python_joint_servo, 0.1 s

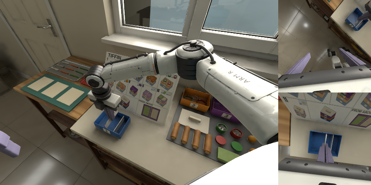R joints 88 11 -106 73 89 -75 112, 524 -53 75, 5 -5 -100, -76 -65 0, 2. L joints -29 130 41 121 -58 77 -129, 362 251 295, 0 0 -100, 0 -100 0, 128. Torso joints 392. Base. Head -24 44. Camera 145 -33 585, 66 -29 -69, -41 -91 0
right.servo_j([1.529, 0.200, -1.852, 1.275, 1.549, -1.304, 1.956])
right.gripper.move(0.002)
left.servo_j([-0.509, 2.268, 0.720, 2.119, -1.011, 1.340, -2.244])
left.gripper.move(0.128)
torso.move(0.392)
base.move(0.000, 0.000, 0.000)
head.move(-0.418, 0.769)

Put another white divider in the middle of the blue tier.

right.servo_j([1.509, 0.204, -1.845, 1.254, 1.558, -1.294, 1.929])
right.gripper.move(0.000)
left.servo_j([-0.510, 2.269, 0.719, 2.119, -1.012, 1.339, -2.244])
head.move(-0.416, 0.768)
